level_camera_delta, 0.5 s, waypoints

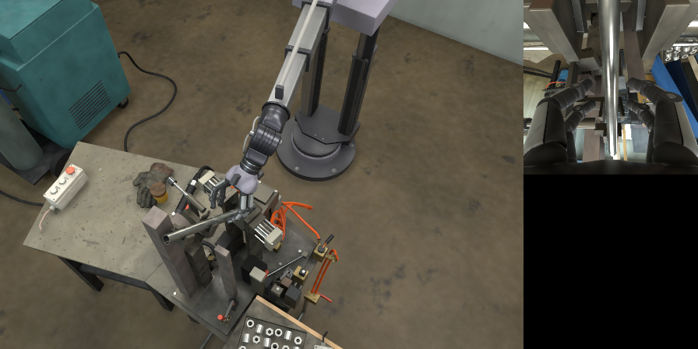R -120 1174 601, -47 74 -49, 72 0 -69, 49, tips 18 -33 147, 18 32 147, -18 32 147, -18 -32 147. Camera 2271, -1 85 52, 100 1 0

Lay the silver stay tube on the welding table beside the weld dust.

R494503493502500499499t500501500i500499500m500499500r500501500
